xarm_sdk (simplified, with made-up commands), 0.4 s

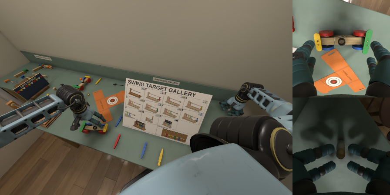R 154 -716 3, 0 0 -100, -100 6 0, 20, tips 19 -18 109, 19 19 109, -19 18 109, -19 -18 109. L 494 72 98, 2 4 -100, 57 82 4, 105, tips 19 63 131, 19 -59 133, -19 -63 131, -19 64 131. Base. Head -32 50. Camera 118 -43 619, 54 -34 -77, -53 -85 0
right.set_servo_cartesian([154.4, -715.5, 3.0, 179.9, 0.2, -93.3])
right.set_gripper_position(155)
right.move_thumb(18.6, -18.1, 108.9)
right.move_index(18.6, 18.6, 108.8)
right.move_middle(-18.6, 18.5, 108.8)
right.move_ring(-18.6, -18.3, 109.3)
left.set_servo_cartesian([494.4, 71.8, 98.1, 177.5, 0.0, 145.0])
left.set_gripper_position(802)
left.move_thumb(18.6, 62.9, 131.1)
left.move_index(18.6, -58.8, 132.6)
left.move_middle(-18.6, -63.1, 131.0)
left.move_ring(-18.6, 63.5, 131.0)
base.move(0.0, 0.0, 0.0)
head.move(-31.9, 50.0)

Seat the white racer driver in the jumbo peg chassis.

right.set_servo_cartesian([154.3, -715.5, 3.0, 179.9, 0.2, -93.3])
right.set_gripper_position(39)
right.move_thumb(18.6, -9.8, 108.8)
right.move_index(18.6, 10.5, 108.8)
right.move_middle(-18.6, 10.5, 108.8)
right.move_ring(-18.6, -10.3, 108.9)
left.set_servo_cartesian([494.4, 71.8, 98.0, 177.5, 0.0, 145.0])
left.move_index(18.6, -59.2, 132.0)
left.move_middle(-18.6, -62.7, 131.2)
left.move_ring(-18.6, 64.1, 130.9)
base.move(0.0, -0.1, 0.0)
